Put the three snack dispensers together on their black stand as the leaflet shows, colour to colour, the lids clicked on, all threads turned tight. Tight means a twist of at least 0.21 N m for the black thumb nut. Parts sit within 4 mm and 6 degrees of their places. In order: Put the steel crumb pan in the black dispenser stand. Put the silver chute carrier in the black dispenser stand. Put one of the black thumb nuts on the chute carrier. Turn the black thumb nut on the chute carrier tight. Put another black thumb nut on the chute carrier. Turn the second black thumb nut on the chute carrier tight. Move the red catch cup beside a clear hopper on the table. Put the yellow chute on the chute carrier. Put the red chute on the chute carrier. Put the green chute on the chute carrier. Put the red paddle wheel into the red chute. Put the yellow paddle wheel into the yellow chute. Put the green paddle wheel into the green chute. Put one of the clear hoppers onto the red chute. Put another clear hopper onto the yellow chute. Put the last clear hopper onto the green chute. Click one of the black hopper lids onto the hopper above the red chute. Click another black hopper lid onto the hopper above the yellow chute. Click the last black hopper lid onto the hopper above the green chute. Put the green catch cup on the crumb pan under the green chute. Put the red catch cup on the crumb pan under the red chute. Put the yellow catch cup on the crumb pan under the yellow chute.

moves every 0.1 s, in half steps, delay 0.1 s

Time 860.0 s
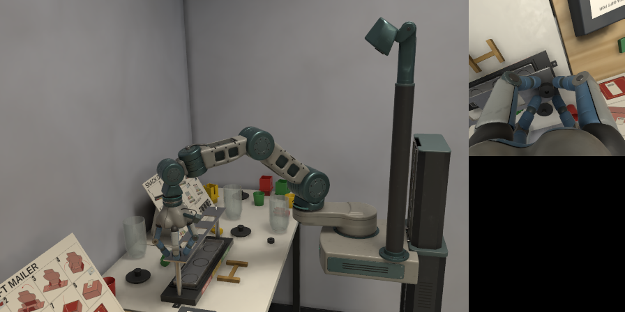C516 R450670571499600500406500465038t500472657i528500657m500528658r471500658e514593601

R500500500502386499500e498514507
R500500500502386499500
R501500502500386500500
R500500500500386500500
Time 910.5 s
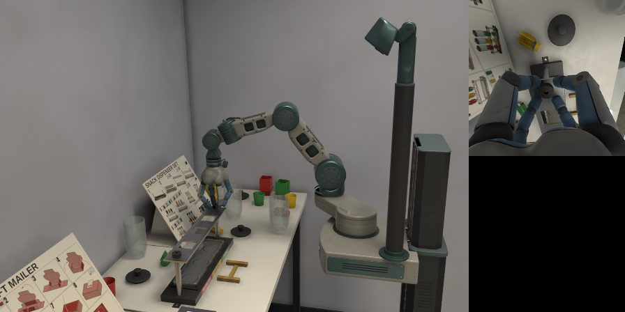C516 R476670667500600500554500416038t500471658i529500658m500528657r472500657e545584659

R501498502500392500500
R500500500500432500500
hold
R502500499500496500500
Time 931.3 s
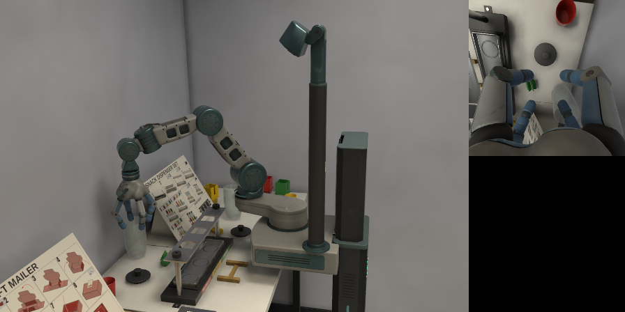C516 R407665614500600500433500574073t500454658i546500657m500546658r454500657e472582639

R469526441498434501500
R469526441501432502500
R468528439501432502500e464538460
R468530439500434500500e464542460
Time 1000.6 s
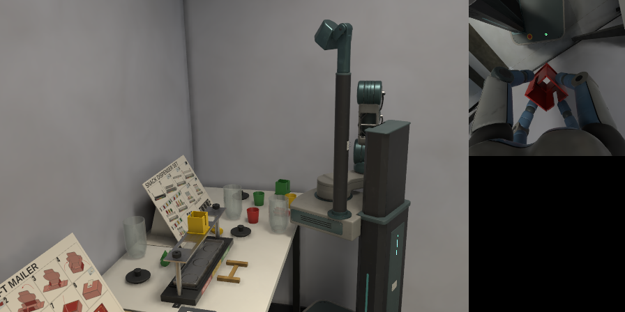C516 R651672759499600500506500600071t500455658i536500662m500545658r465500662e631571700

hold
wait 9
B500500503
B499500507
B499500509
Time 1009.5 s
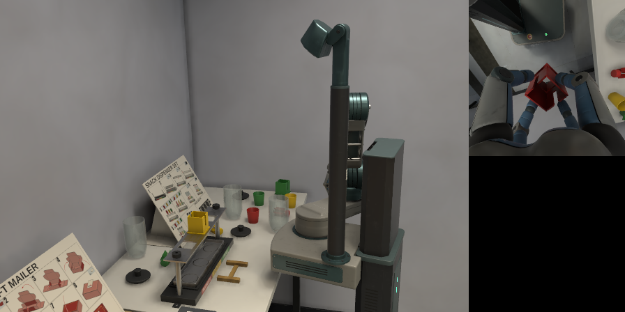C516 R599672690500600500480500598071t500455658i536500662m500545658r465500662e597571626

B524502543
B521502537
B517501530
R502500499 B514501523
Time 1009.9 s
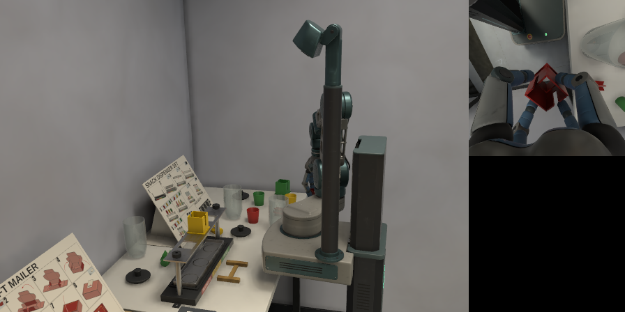C516 R578672697500600500467500594071t500455658i536500662m500545658r465500662e583571634

B510501518
B505501512
hold
hold
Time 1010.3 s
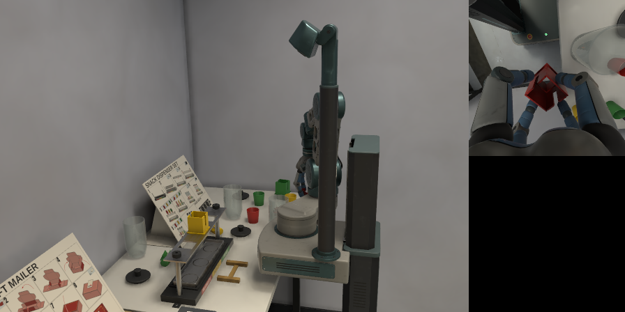C516 R573672698500600500464500593071t500455658i536500662m500545658r465500662e579571636

hold
R500496500 B500500500
R500484500
R496468501e516500486
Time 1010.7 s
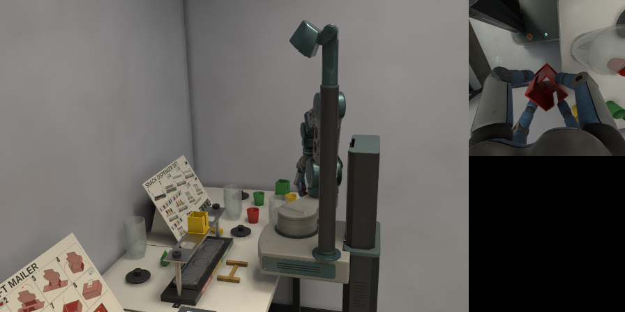C516 R573671698499600500464500593071t500455658i536500662m500545658r465500662e579571635

R483450506502496499500e526500482
R469436509504494501500e521504482
R445432518507490502500
R424436525509486501500
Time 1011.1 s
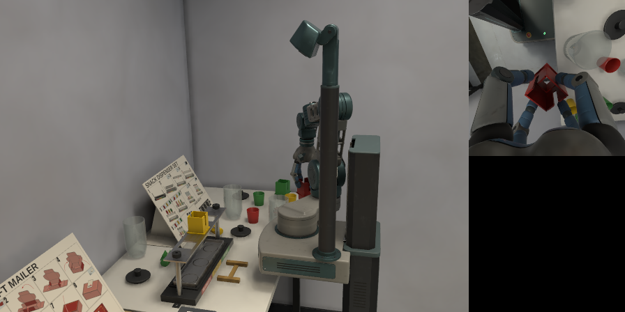C516 R566658700499600503459497591071t500455658i536500662m500545658r465500662e584572631

R412444527510486503500
R408450527510486503500
R405456525508486504500
R401460525506488504500
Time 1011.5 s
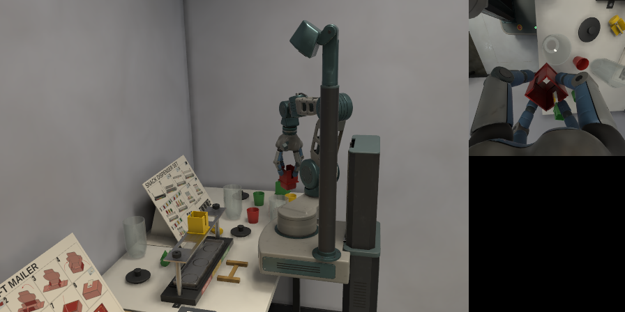C516 R546647706497599510450490586071t500455658i536500662m500545658r465500662e582573636

R400464523506488504500
R399466519506488504500
R398468517504488505500
R397472514501488504500
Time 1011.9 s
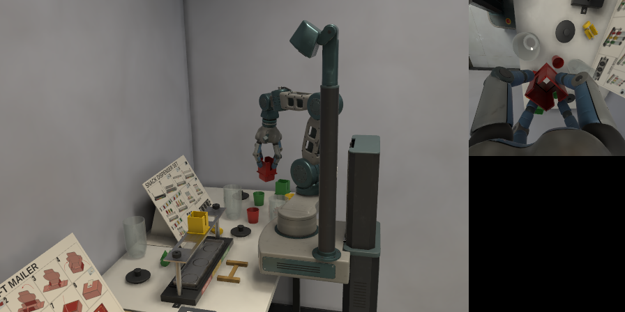C516 R524639710493599513443486581071t500455658i536500662m500545658r465500662e575571646

R395474510501488504500
R394472506501488504500
R396474499499490503500
R395476493499490503500
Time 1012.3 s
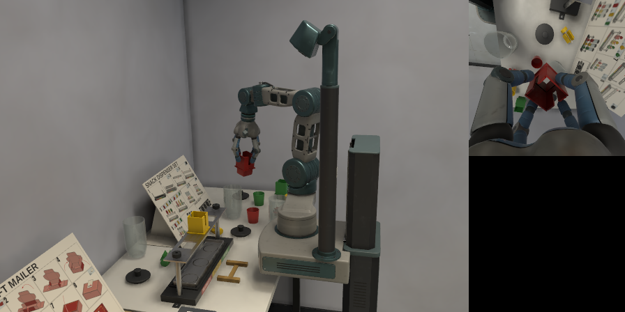C516 R501633711491599512437485576071t500455658i536500662m500545658r465500662e562570656

R395478485499488504500
R396478476498486505500
R401480465497486503500
R405482455497486503500
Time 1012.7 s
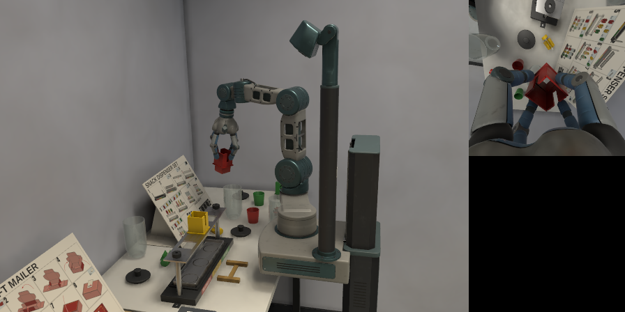C516 R479629706488599509430485570071t500455658i536500662m500545658r465500662e547570662

R411484442497486503500
R418488432497486503500
R427490420497488503500
R439494412497488503500
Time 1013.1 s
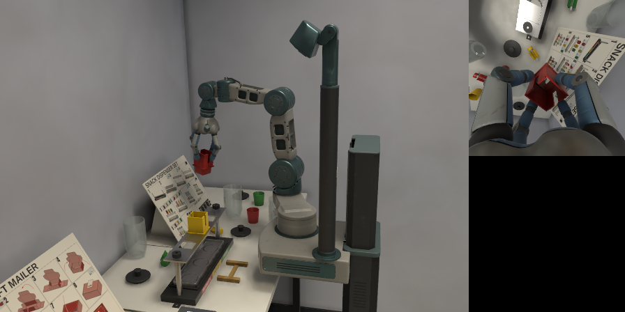C516 R463626694486599506425485564071t500455658i536500662m500545658r465500662e539570663

R453496404496486501500e480502499
R462498399494486502500
R469500396494488502500
R477504394496488501500
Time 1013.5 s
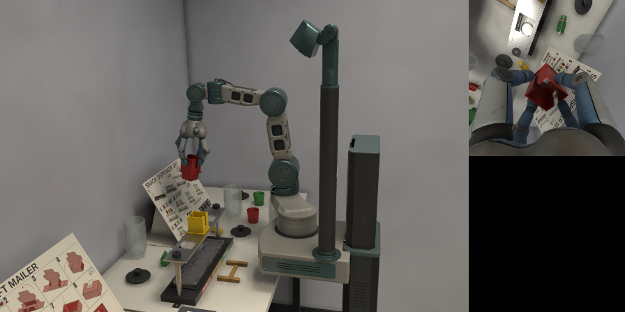C516 R452626670484599501419486556071t500455658i536500662m500545658r465500662e533570661

R484508391496488499500
R491508393496488499500
R498510393497488499500
R501512391497488497500
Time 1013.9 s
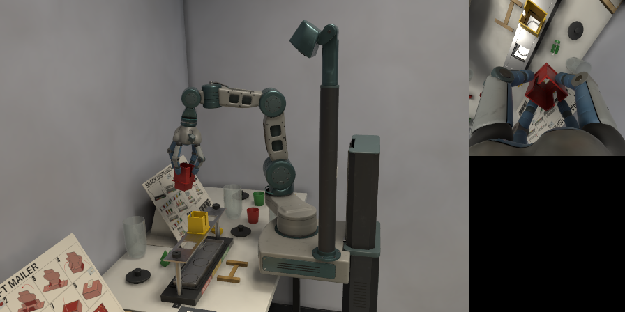C516 R450627647485599498414488549071t500455658i536500662m500545658r465500662e531570657

R504514392499488496500
R507516394500488494500
R510518392499486492500
R513522393501486491500
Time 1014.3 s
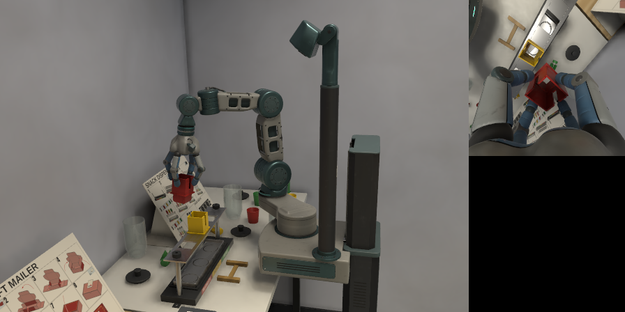C516 R451630626489599497410491542071t500455658i536500662m500545658r465500662e527570654

R516528397503486490500
R517532398503486490500
R516540409503484490500
R517546422504486492500
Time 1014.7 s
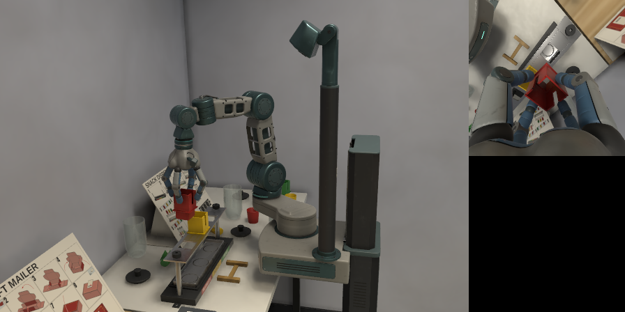C516 R455638602497600499405497531071t500455658i536500662m500545658r465500662e516571645

R512554449502490495500
R507558472501494496500
R503550490
R499538498
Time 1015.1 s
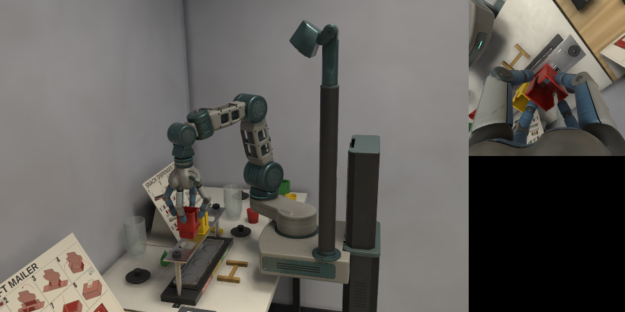C516 R457649594500600501403500526071t500455658i536500662m500545658r465500662e511572640

R501522502
hold
hold
hold
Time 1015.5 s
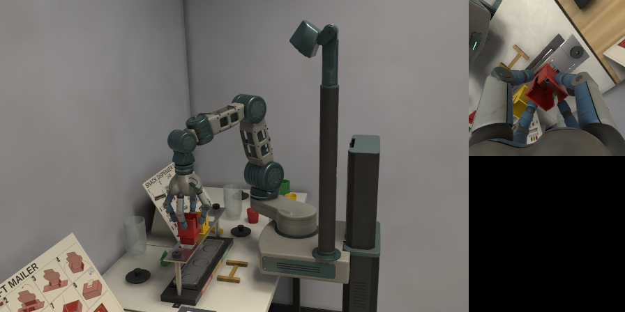C516 R457653594500600500404500526071t500455658i536500662m500545658r465500662e510572640

R496502501
R495504504
R493504505
R493504505
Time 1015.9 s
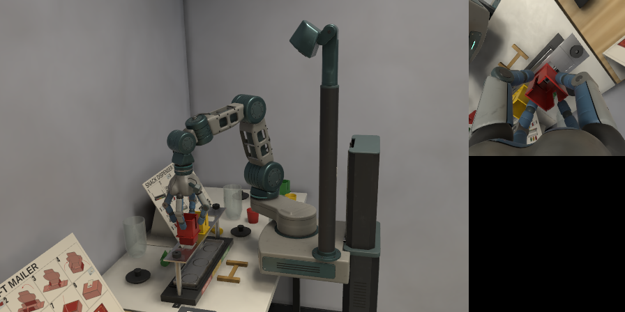C516 R457653594500600500403500526071t500455658i536500662m500545658r465500662e510572640

R497508503
R498514501499498503500
R500520500
R501524502500500500500
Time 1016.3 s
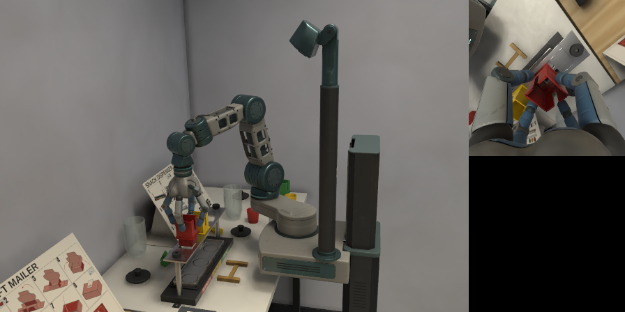C516 R456656595499600500403499525071t500455658i536500662m500545658r465500662e510572640

R501528502
R501526502
R501522502
R501518502
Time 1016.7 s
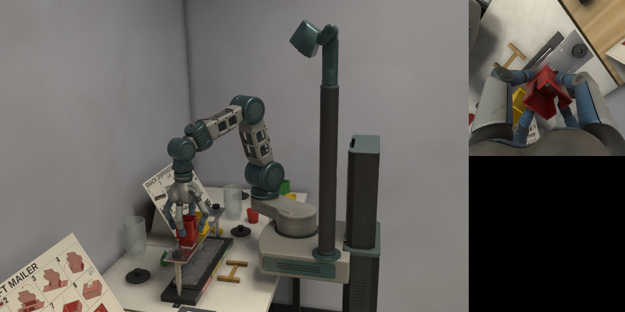C516 R456660595499600500403500526071t500455658i536500662m500545658r466500662e509573639

hold
hold
hold
R501494502
R501482502
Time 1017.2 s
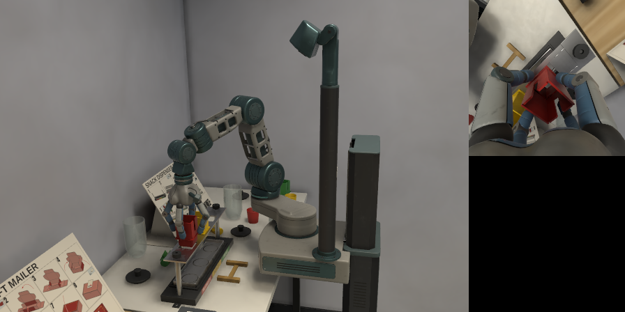C516 R456662595499600500403500526071t500455658i537500662m500545658r466500662e509573639

R500470500
R500462500
R500466500
R500474500
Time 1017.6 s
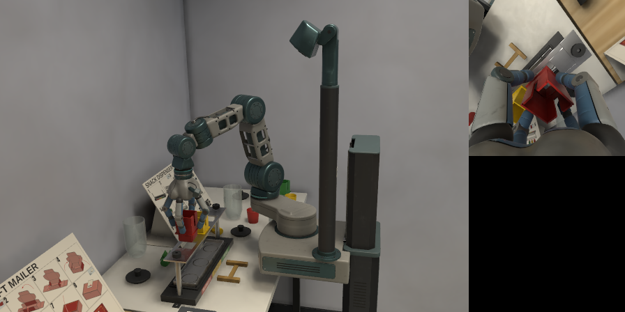C516 R456656595500600500403500526071t500455658i536500662m500545658r465500662e510572640

R500484500
hold
R500500500
hold
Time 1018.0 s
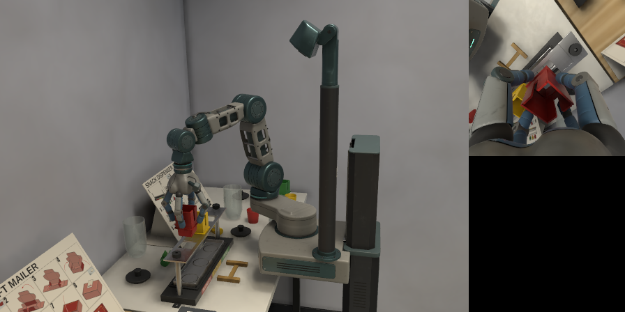C516 R456652595500600500403500526071t500455658i536500662m500545658r465500662e510572640

hold
R499502496498500501500
R498504494496500499500
R498504494494500500500
R498504494494500502500
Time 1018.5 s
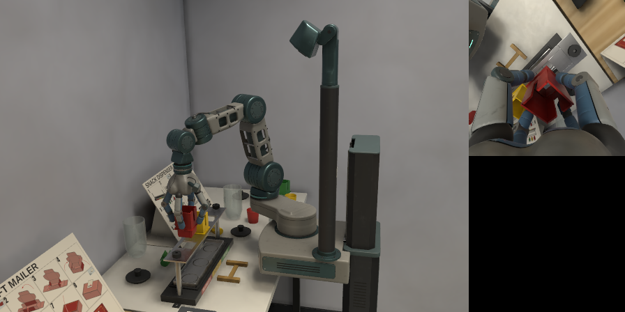C516 R456653594500600498403500526071t500455658i536500662m500545658r465500662e510572640

R500504494494500502500
R500508494496500499500
R499514498
R498520501498500501500
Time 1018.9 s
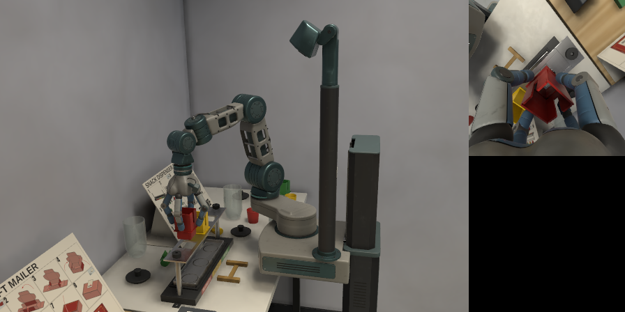C516 R455655593499600494403501526071t500455658i536500662m500545658r465500662e510572641

R500522500
R500524500
R500524500
R501524502
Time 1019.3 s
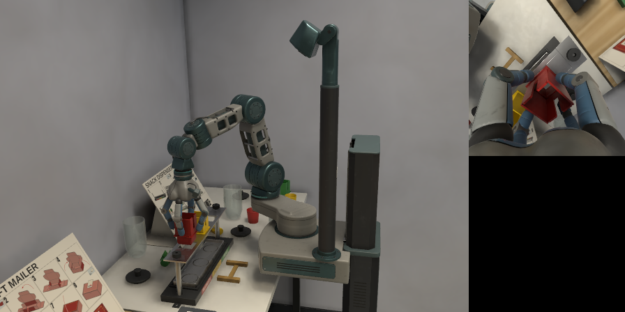C516 R455659593499600494403500526071t500455658i536500662m500545658r465500662e509572640

R500524500
R500524500
R500524500
R500522500
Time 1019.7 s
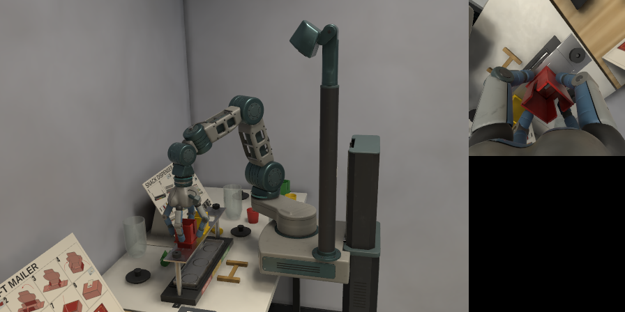C516 R455665593499600494403500526071t500455658i536500662m500545658r465500662e508573639

R500518500
R502512499
R503506501e504510499
R501502502
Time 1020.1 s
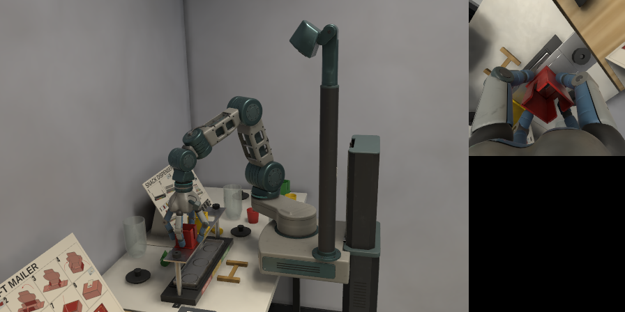C516 R455669593499600494403500526071t500455658i536500662m500545658r465500662e507573638

hold
hold
hold
hold
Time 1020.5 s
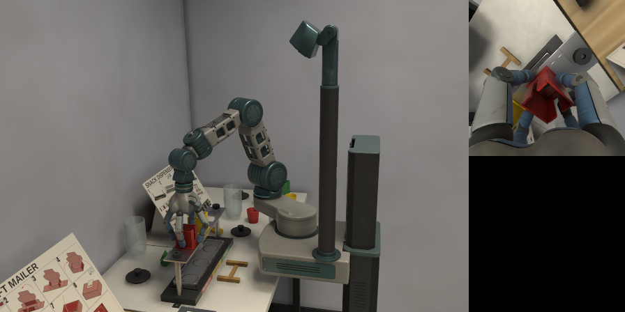C516 R455669593499600494403500526071t500455658i536500662m500545658r465500662e507575638

Ri508500500r493500500
hold
hold
Ri505500499r495500499
Ri505500499r495500499
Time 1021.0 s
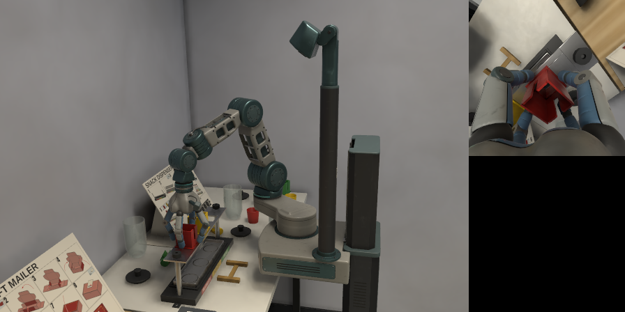C516 R455669593499600494403500526071t500455658i544500662m500545658r459500662e507575638

Ri505500499r495500499
Ri505500498r495500498
Ri505500498r495500498
Ri503500498r495500498
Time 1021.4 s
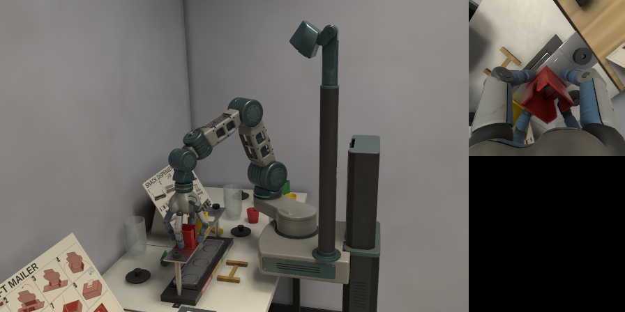C516 R455669593499600494403500526071t500455658i549500661m500545658r454500660e507575638

Ri500500498r495500498
Ri497500498r496500498
Rr497500498
Ri498500499r500500498
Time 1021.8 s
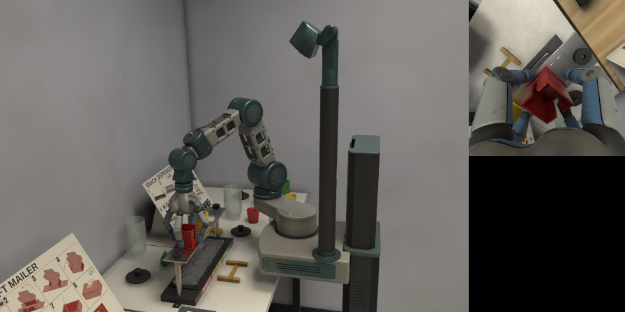C516 R455669593499600494403500526071t500455658i549500658m500545658r449500658e507575638

Rr504500499
Rr508500500
R500498500i497500500r504500501
R500490500t500501500i498500500m500498500r499500501
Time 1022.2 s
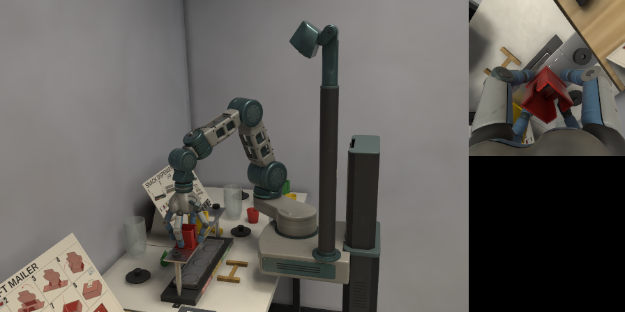C516 R455669593499600494403500526071t500455658i548500658m500545658r452500657e507575638

R500476500t500500499i498500500m500500499r501500501
R500462500
R500446500t500499500m500501500r502500500
R500430500
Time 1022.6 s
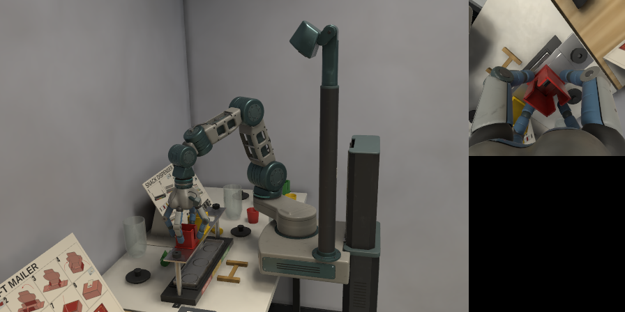C516 R455664593499600494403500526070t500455657i546500658m500545657r454500658e509574640

R502426506502502499500
R506434517502508499500
R512446538500518500500
R522456567499530498500
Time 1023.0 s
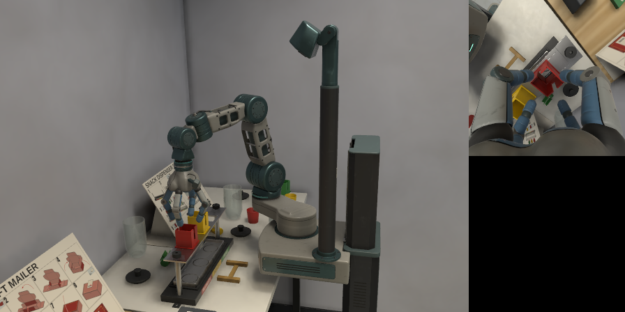C516 R456649594498600494404500528072t500454658i546500658m500546658r455500658e512572643

R530466591501542497500
R534474607502550499500
R539484616502554499500
R542490619501554497500
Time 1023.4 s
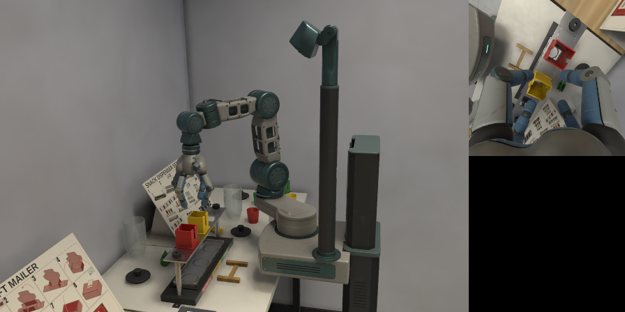C516 R461641612497600495416500554072t500454658i546500658m500546658r455500658e525570653

R544496618501554497500
R546500615501556497500
R546504615502556499500
R546506615504556499500
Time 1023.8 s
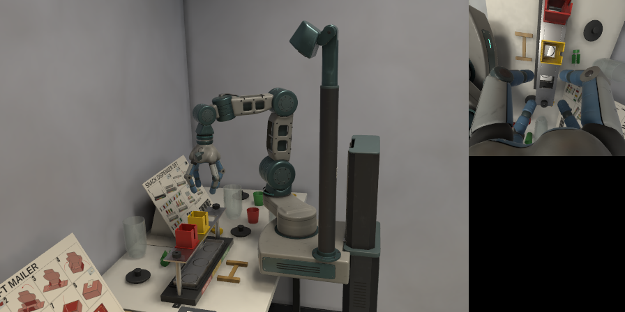C516 R471640638496600496445501584072t500454658i546500658m500546658r455500658e543570660

R547508615503556497500e555496499
R549510614501556497500
R552510615502554499500
R551512613502554499500
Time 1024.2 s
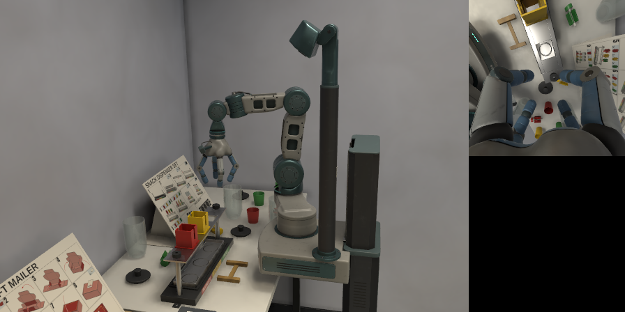C516 R483642666496600499490501599072t500454658i546500658m500546658r455500658e557570659

R551514613501556497500
R553516613501556497500
R552518611502554499500
R554518610502554499500
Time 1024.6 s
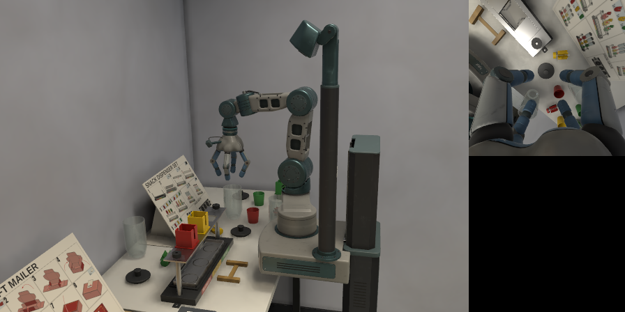C516 R492645688497600500526501597072t500454658i546500658m500546658r455500658e559570658

R557518611502556499500e491500522
R557520611501556497500e489502534
R558522609501554497500
R557524607502554499500
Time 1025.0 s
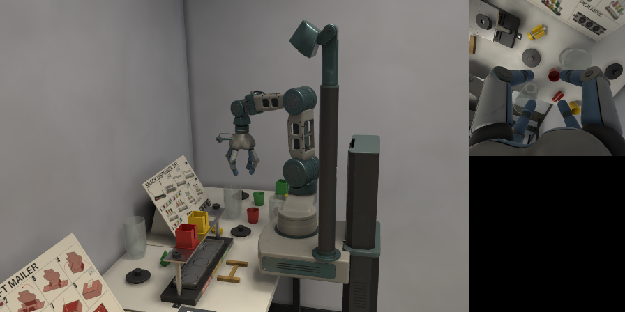C516 R505649712498600500563501578072t500454658i546500658m500546658r455500658e557570662

R559526606502554499500
R562526607502554499500
R562528607502554499500
R561530606501554497500
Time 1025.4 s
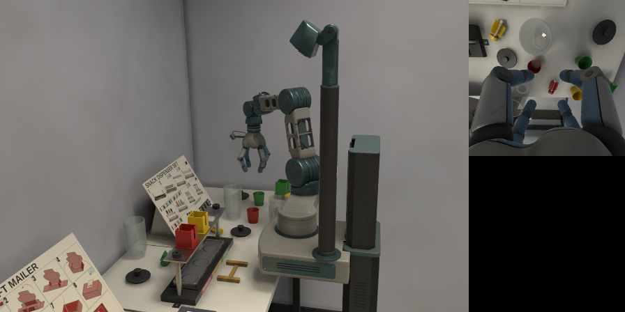C516 R520655738499600500591501542072t500454658i546500658m500546658r455500658e553573677

R562532603501554497500e497532575
R562534603502554499500
R564536602502552499500
R562538601502552499500
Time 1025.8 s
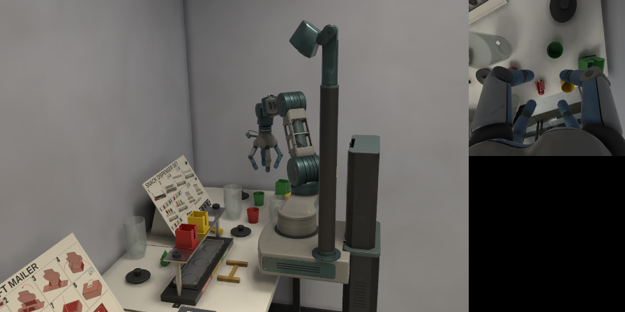C516 R532661757500600500600500507072t500454658i546500658m500546658r455500658e553579690

R560544597502550499500
R561548593502548499500
R552550579502542499500
R537552561504532499500
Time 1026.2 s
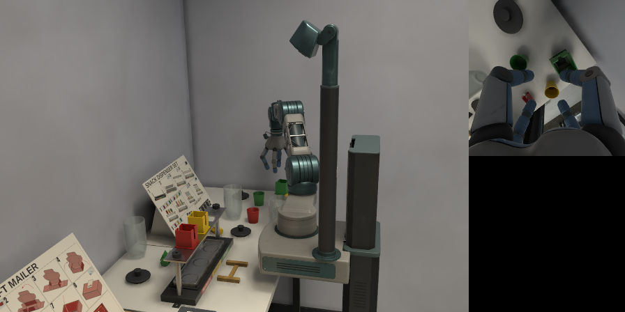C516 R547670778500600499595500470072t500454658i546500658m500546658r455500658e554592708

R520548539504520499500
R507542521
R498532507502502499500
hold
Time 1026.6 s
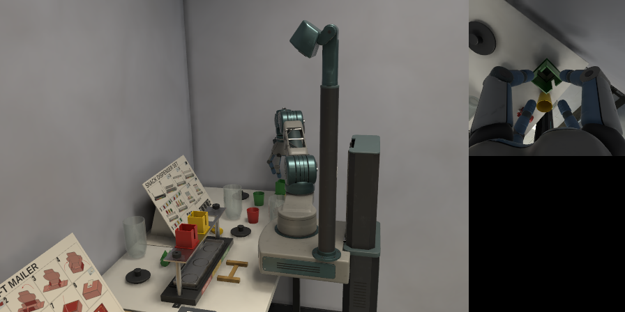C516 R553680787500600500589500454072t500454658i546500658m500546658r455500658e555602716

hold
hold
R498500501
R498508501
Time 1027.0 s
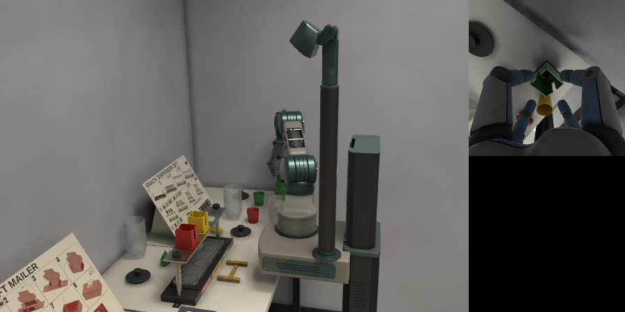C516 R553682787500600500589500454072t500454658i546500658m500546658r455500658e555602716

R498522501e508512504
R500536500e510516505
R502542499e503514508
R499540498
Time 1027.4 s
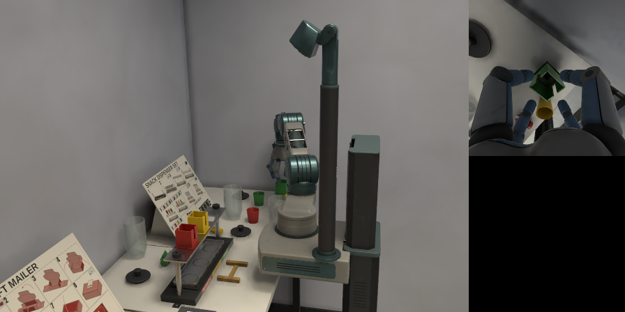C516 R553687787500600500589500454072t500454658i546500658m500546658r455500658e556604717

R497532499
R500520500
R500508500
hold
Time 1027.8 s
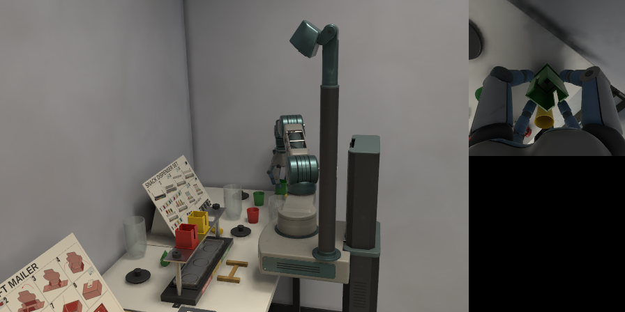C516 R553694787500600500589500454072t500454658i546500658m500546658r455500658e556606718

hold
R500500500
Ri495500502r505500502
hold
hold
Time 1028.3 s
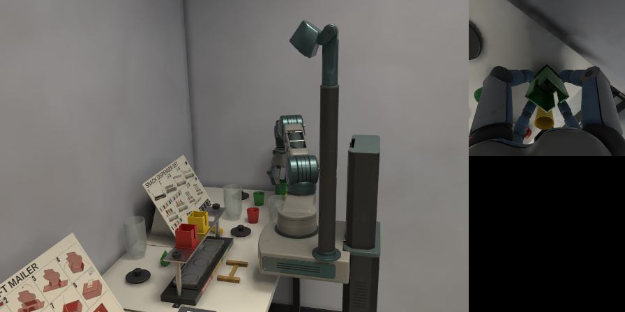C516 R552694787500600500589500454072t500454658i544500659m500546658r457500658e556606718

Ri495500502r505500502
Ri495500501r505500501
Ri494500501r505500501
Ri492500500r507500500
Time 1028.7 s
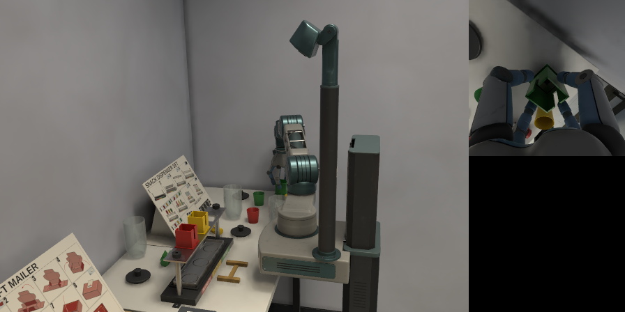C516 R552694787500600500589500454072t500454658i538500661m500546658r463500660e556606718

Ri492500500r507500500
Ri491500499r508500499
Ri491500498r509500499
Rr509500498
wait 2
R500494500
